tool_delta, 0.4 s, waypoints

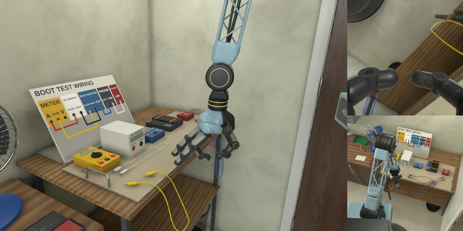R 133 387 707, -2 100 0, -99 -2 -15, 17, tips 0 -21 158, 30 124 157, 0 19 160, -30 124 157. Base. Camera 452, 0 32 95, 100 0 0

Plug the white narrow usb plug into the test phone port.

R499502500500500503501t500500501i500500500m500499500r500500500 B500500500
